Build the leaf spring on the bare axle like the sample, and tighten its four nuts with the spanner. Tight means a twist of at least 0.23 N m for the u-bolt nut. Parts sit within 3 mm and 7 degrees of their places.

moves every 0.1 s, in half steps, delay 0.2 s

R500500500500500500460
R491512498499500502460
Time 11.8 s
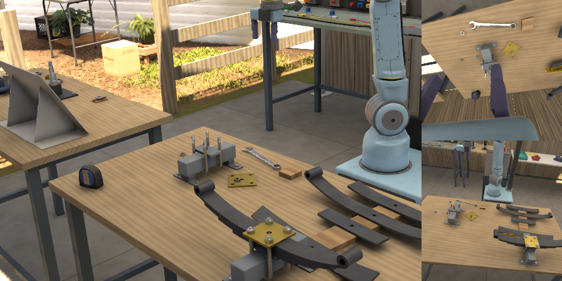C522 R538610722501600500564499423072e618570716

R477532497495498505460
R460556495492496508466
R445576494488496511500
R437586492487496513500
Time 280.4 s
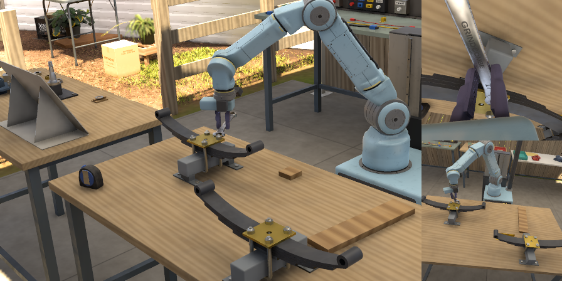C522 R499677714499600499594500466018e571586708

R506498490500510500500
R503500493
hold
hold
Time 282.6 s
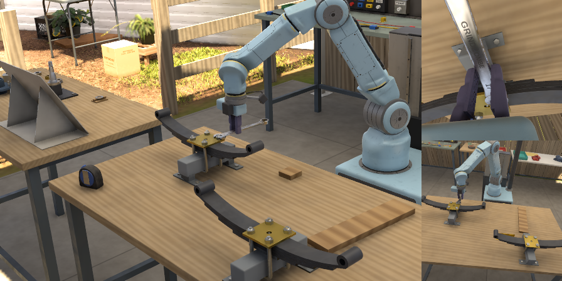C522 R508676703499600500550501413018e578583698

R507500478500538500500
R507500476500538500500
R504500474498538500500
R502500475498538499500
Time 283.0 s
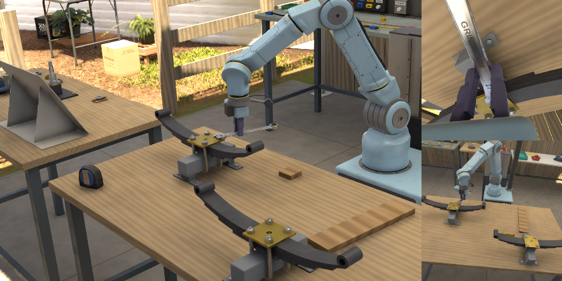C522 R509676699499600500526501403018e579583694

R500500475500538498500
R500500475500536500500
R499500478500530500500
R498498484500522498500
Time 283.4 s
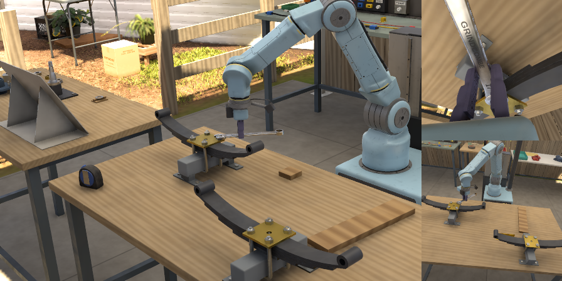C522 R509676693499600501495501400018e580584690

R500500490500512498500
R501500494
hold
hold
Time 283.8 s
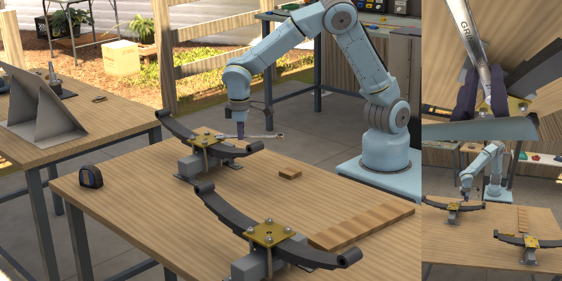C522 R509676692499600501484501401018e580584688

R501500498498498500500
R502500500498494500500
R502500501500492500500
R504500501500492500500
R513498503
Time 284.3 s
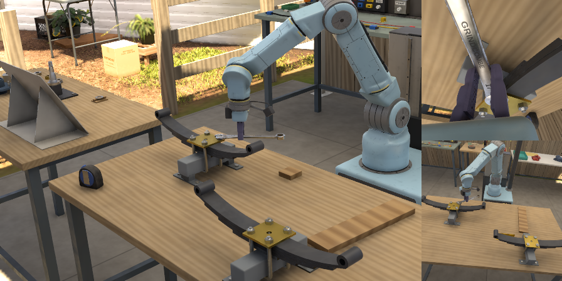C522 R509676692499600501487501401018e580584688

R522496505500494498500
R524482505
R519462502500498500500
R512436499500502500500
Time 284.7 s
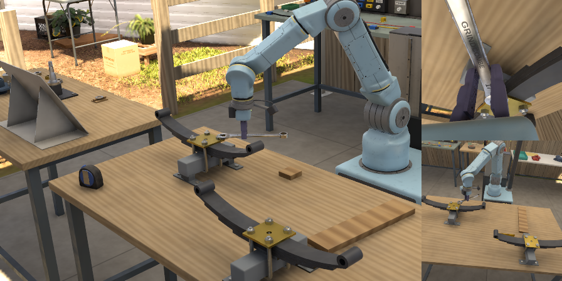C522 R513674693499600501490500401018e583582690

R499422496500508500500
R481442482500524500500
R467472464500542500500e484516465
R454492451500558500500e469530448
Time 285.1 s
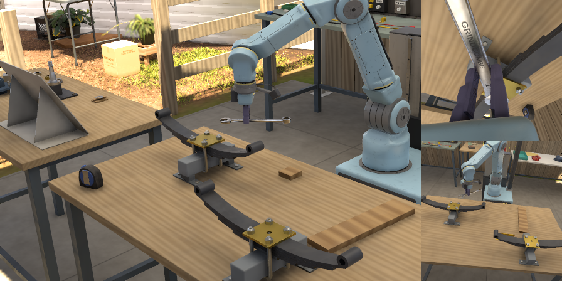C522 R513661691499600500481500402018e589579692

R448496444500568500500e460538442
R443500441500572500500e456544440
R443502439498572500500e456550440
R446502443498570500500
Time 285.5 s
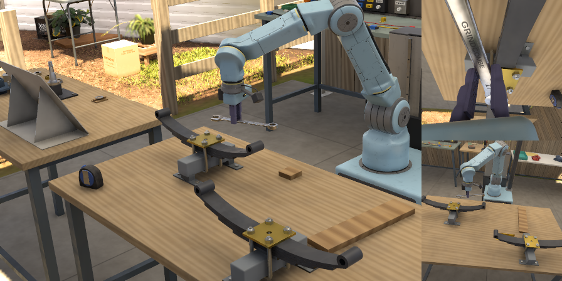C522 R501660680500600502437501422018e580587680

R448502444498570500500
R453516449500562500500
R460534458500552500500
R473550471500536500500
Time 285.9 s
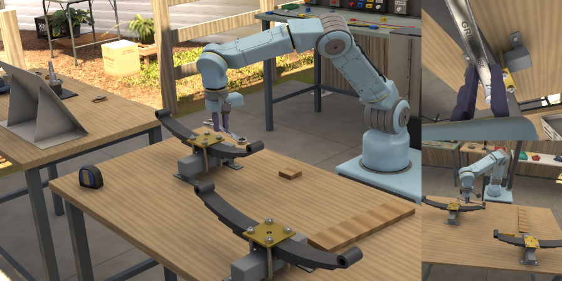C522 R489663667500600502405501468018e571599669

R484556485498522500500
R492550494
R498536499500502500500
R500518500
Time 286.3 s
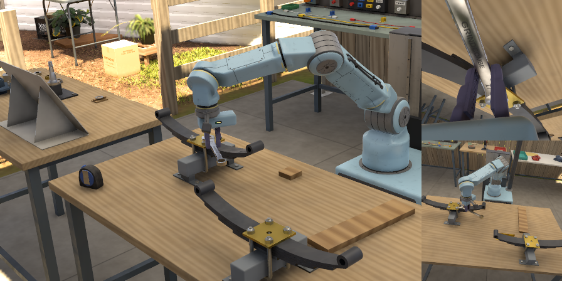C522 R485674664500600501402501482018e566607664

R502506500500500500500
hold
hold
R499502502
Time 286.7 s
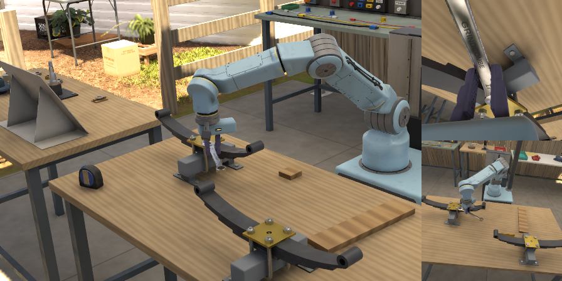C522 R486675664500600501402501482018e565608663

R499504504498498500500
R499504506
R498502509
R498500509
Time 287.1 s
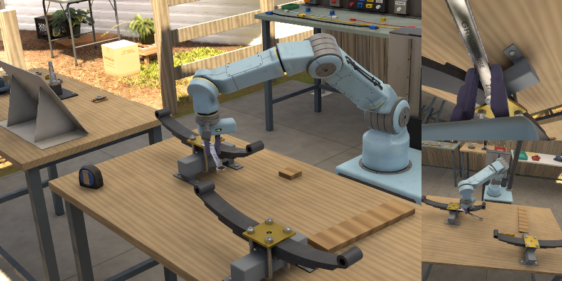C522 R485676664500600501402500481018e565608663

R497500507
R495498503500502500500
R492500502500504500500
R486500501500514500500
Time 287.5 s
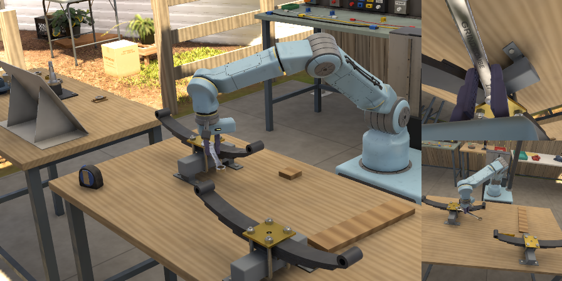C522 R484676666500600501402500482018e564608664

R482498500500522500500
R480498501500526500500
R481500504500524500500
R487500507500516500500
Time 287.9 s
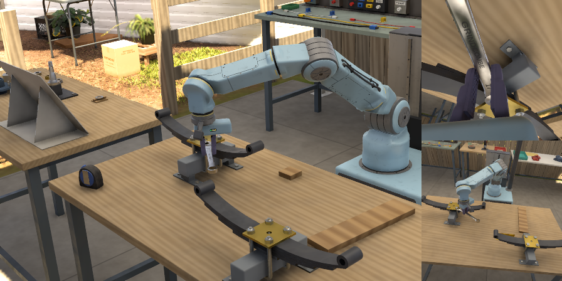C522 R481676666501600501400501497018e561611664

R492500508499508502500
hold
R499498502500500500500
hold
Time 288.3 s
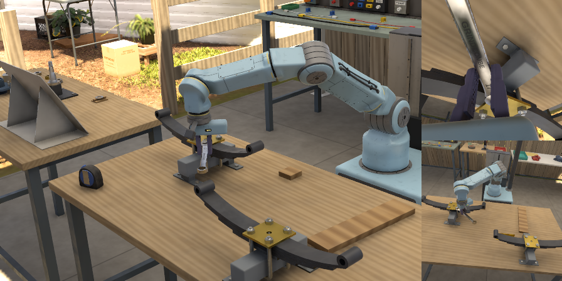C522 R479676667500600500400500506018e560613664

R500500500
hold
hold
hold
R500500498
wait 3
R499498504
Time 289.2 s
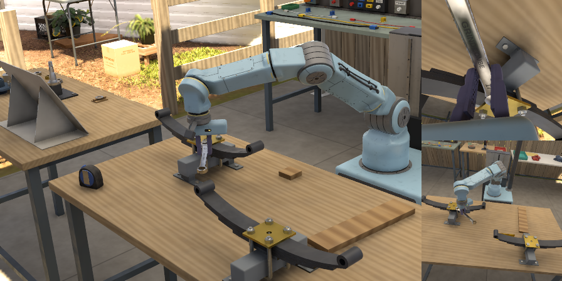C522 R479676667500600501400500506018e560613664

R498498509
R499500513
R498500509500502500500
R493500506500510500500
R489500505500520500500
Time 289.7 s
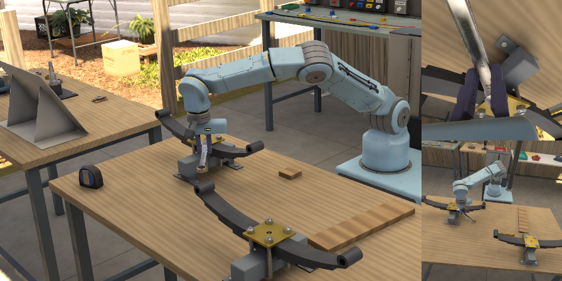C522 R479676669500600501400500507018e559613665

R484500504500530500500
R481498506500536500500
R479498509498538500500
R480498511498540500500
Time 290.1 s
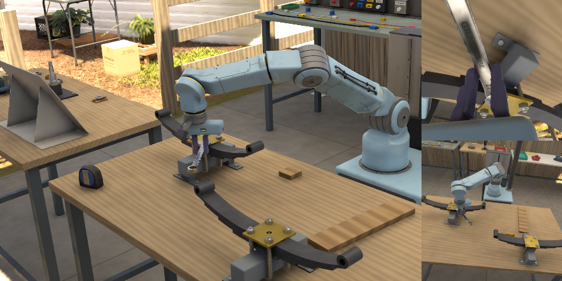C522 R475676670501600501403501525018e556616665

R480498513498540500500
R480500513500540500500
R481500515500540500500
R483500516500540502500
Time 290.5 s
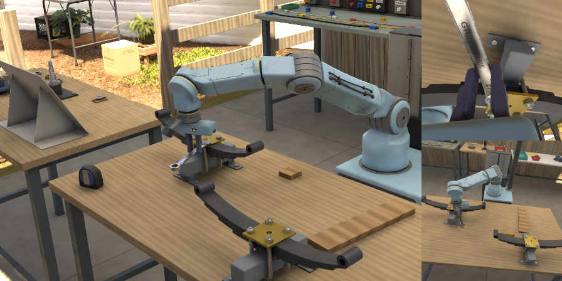C522 R471676672501600500414501552018e552621666

R484498518499540502500
R484498520500540500500
R487500522500542500500
R489500523500540500500
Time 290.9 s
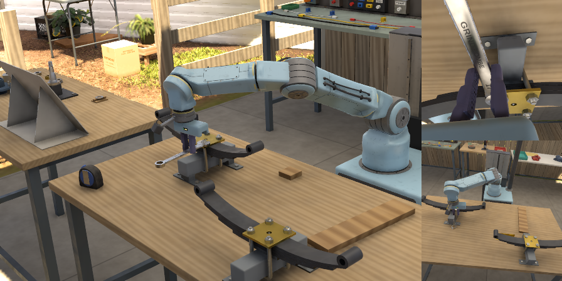C522 R467676676501600500435501576018e548625668

R489500523500540500500e488518503
R491500525500540500500e488518503
R492500527500540500500
R494500526500540500500
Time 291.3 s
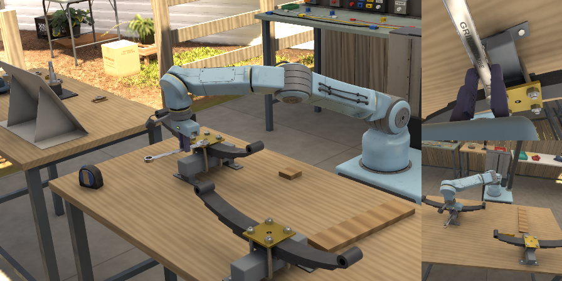C522 R465676680501600500459501591018e545628669

R497500523500534500500
R498500519500526500500
hold
R502500508500508500500
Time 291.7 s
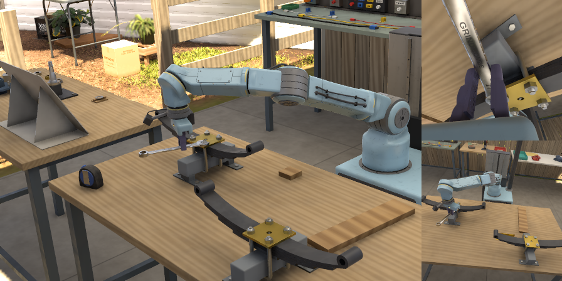C522 R464676683501600500477501597018e544630670

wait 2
R501500506500502500500
R501500504500498500500
R502500501500496500500
R502500501500494502500
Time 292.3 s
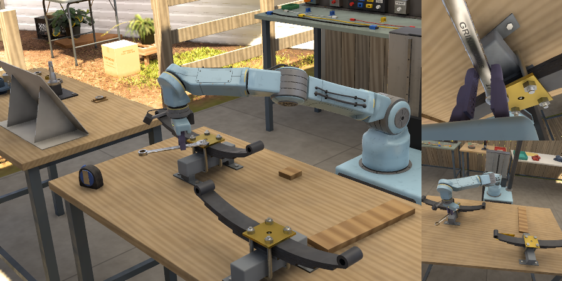C522 R464676683501600500479501598018e544630670

R502500500500494500500
R501498498500494500500
R492498492500494500500
R485496487
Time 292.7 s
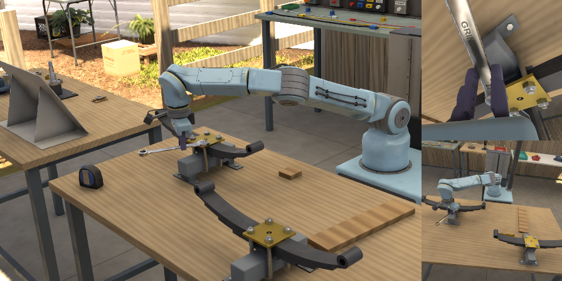C522 R464676683501600500475501597018e544630670

R481488488
R483476488500498500500
R490470492499494502500
R497474495499488502500
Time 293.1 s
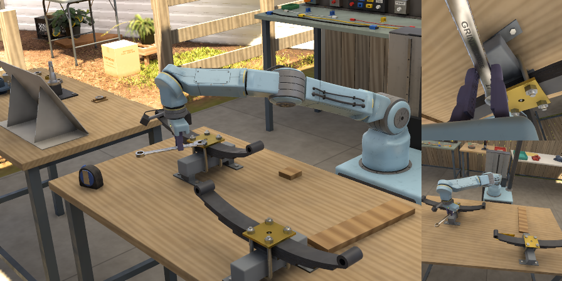C522 R460674681501600500473500596018e541632674

R507482494500474500500
R512494491500456500500
R516498488500444500500
R518498488500436500500
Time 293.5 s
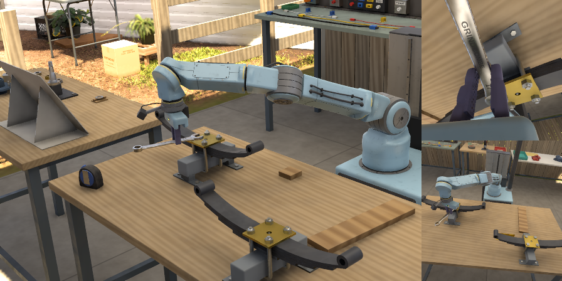C522 R461670679500600500454501589018e542629675

R518500490502432500500
R518498488502432500500
R518498488500434500500
R516500490500438500500
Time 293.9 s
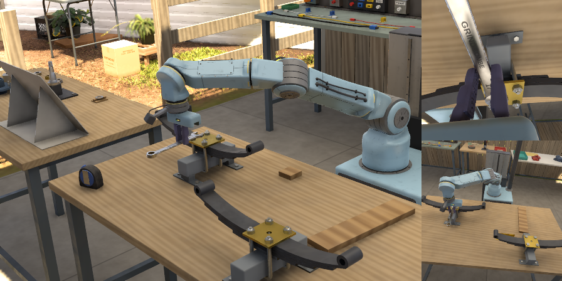C522 R465670677501600500421500561018e546623673

R514508491500448500500
R510516491500464500500
R505522497500480500500
R502522500500492500500
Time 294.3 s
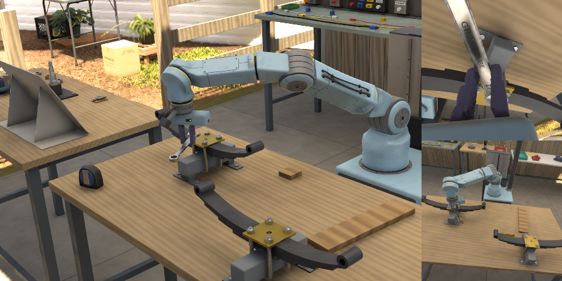C522 R468671675500600500403500523018e550619671

R500514500
hold
hold
R500500500
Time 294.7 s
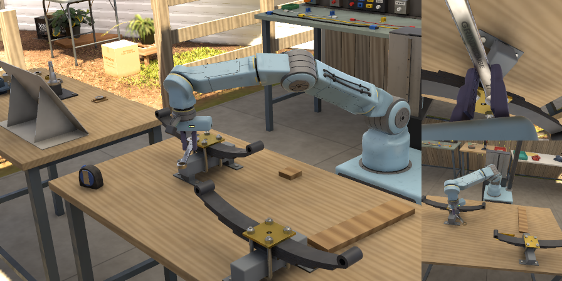C522 R468675674500600501401500517018e550619671

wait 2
R498504500
R499506504
R500504508e499504496
R500500510
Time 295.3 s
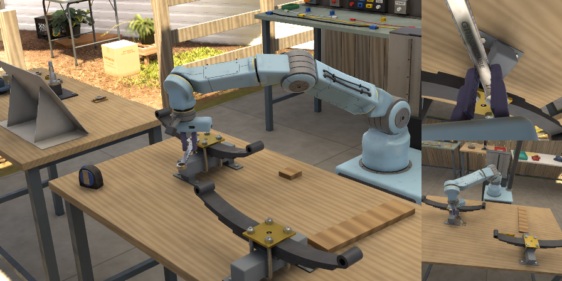C522 R468676675500600500401500517018e549620671

R500500508
R497500507
R495498503500502500500
R490500502500510500500
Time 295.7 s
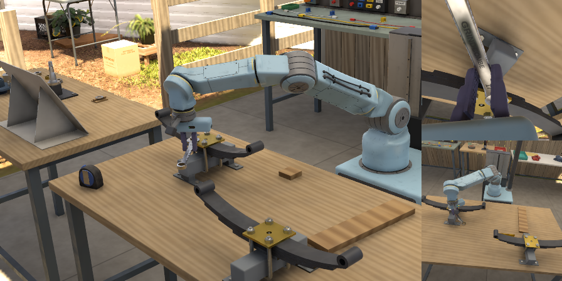C522 R468676677500600500402500517018e549620671

R485500506500518500500
R481500508500524500500
R482498510498526500500
R486500511498520500500
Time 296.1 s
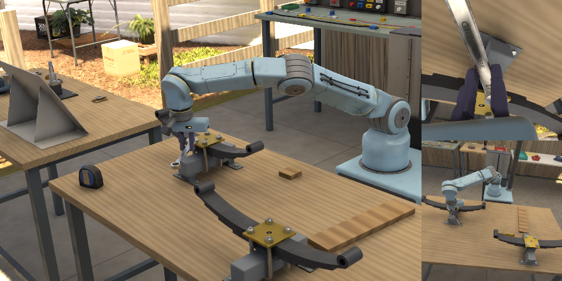C522 R465676678501600500405501532018e546623672

R492500510500512500500
R496498507
R499498504
R499500502500500500500
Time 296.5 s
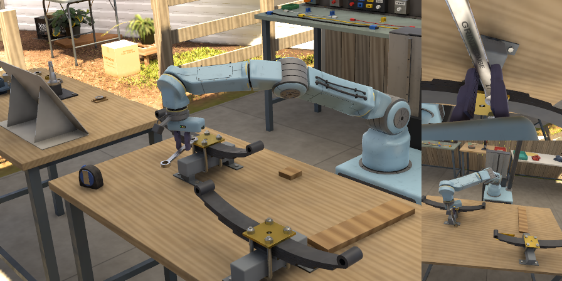C522 R463676680501600500408501540018e544625674

hold
R500500500
R500498502
R502498508
